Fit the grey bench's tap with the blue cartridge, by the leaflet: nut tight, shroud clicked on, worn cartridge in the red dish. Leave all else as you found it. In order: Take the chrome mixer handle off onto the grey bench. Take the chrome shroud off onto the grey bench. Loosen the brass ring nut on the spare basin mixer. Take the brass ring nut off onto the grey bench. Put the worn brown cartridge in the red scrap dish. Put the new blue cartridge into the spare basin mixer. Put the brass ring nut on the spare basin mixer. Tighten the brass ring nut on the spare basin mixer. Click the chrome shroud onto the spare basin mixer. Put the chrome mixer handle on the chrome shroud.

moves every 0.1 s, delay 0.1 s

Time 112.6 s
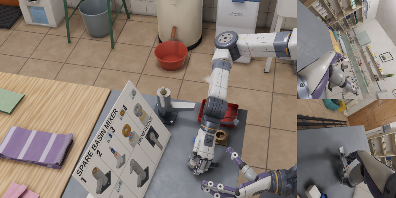C547 R523800441456590499501499400055t515511624i524580625m506582626r490543556l478541551e564751544 L531721383423485562564482575096t515512623i521394624m504394625r487393622l472396602e618800367

Rt500499500r500499504l501499502
R500497500t500499500i500502500m500501500r500501504l501498503
R500491500r500500502l501499503
R500482501i500501500r500500502
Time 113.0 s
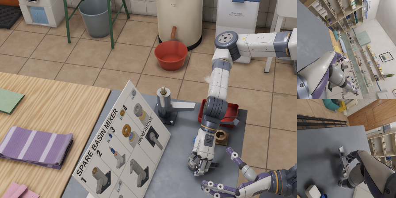C547 R523800441456590499501499400070t515504624i524589625m506589626r490541563l479539556e564751544 L531721383423485562564482575096t515512623i521394624m504394625r487393622l472396602e618800367

R499474503500500499500l500500502
R496466509r500499501e497477508
R492458517r500499501l500501501
R488456527501500499500
